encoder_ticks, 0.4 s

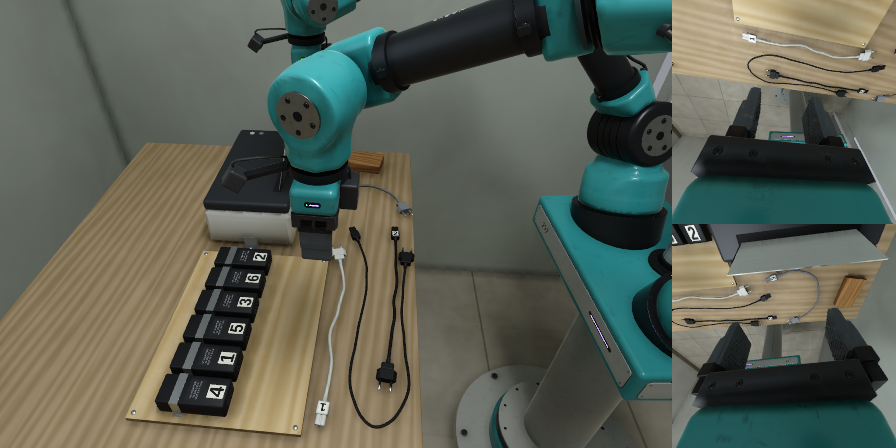R joints -12 35 80 -21 70 20, 686 -234 308, 0 0 -100, 0 -100 0, 94. L joints -16 32 90 -22 64 20, 650 180 298, 2 0 -100, -12 -99 0, 53. Camera 621 624 695, 2 -76 -65, -100 -1 -2
1916,2449,2960,1810,2846,2273,94,1862,2417,3070,1801,2780,2276,53

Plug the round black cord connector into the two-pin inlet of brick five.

1916,2449,2960,1810,2846,2273,94,1793,2430,3200,1772,2645,2264,42
